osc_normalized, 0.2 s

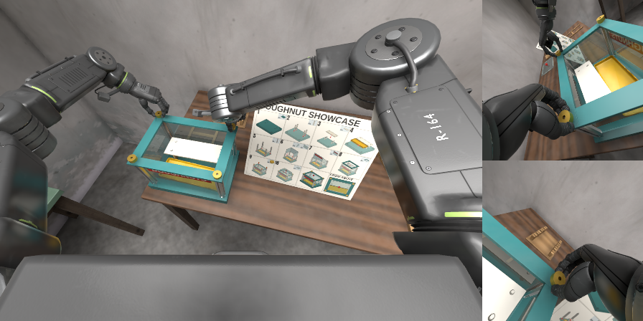R 546 32 208, 0 -1 -100, 98 -20 0, 18, tips 12 22 105, 20 52 106, 5 52 105, -8 36 47, -18 35 43. L 602 296 207, 0 0 -100, -9 100 0, 18, tips 13 -24 105, 20 -54 105, 5 -55 105, -9 -35 47, -18 -35 43. Base. Head 0 58. Camera 124 1 669, 52 0 -85, 0 -100 0

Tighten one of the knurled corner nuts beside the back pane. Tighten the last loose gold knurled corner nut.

[0.004, -0.006, -0.002, 0.001, -0.002, -0.004, 0.95, 0.000, 0.000, 0.000, 0.000, 0.000, 0.000, 0.000, 0.000, 0.000, 0.000, 0.000, 0.000, 0.000, 0.000, 0.000, -0.003, 0.003, -0.003, 0.000, 0.000, 0.000, 0.92, 0.000, 0.000, 0.000, 0.000, 0.000, 0.000, 0.000, 0.000, 0.000, 0.000, 0.000, 0.000, 0.000, 0.000, 0.000, 0.000, 0.000, 0.000, 0.000, 0.000]
